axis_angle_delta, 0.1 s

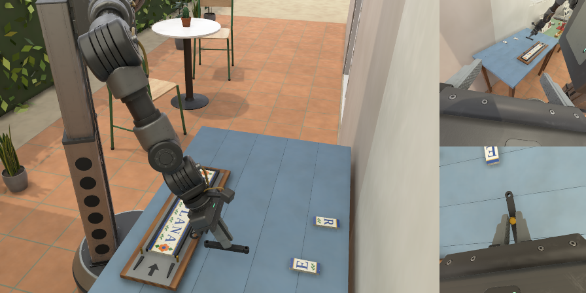R 281 -751 85, 45 -21 -87, -42 -91 1, 13. L 340 258 495, 16 -93 -33, -98 -11 -17, 110. Camera 102 -1443 798, 19 83 -53, 97 -23 0

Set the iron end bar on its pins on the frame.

right position: -5.3 1.5 0.9; rotation: 0.32 -0.02 -0.95 1.6; gripper: 0.7
left position: 0.0 0.0 0.0; rotation: 0.06 0.08 1.00 0.1
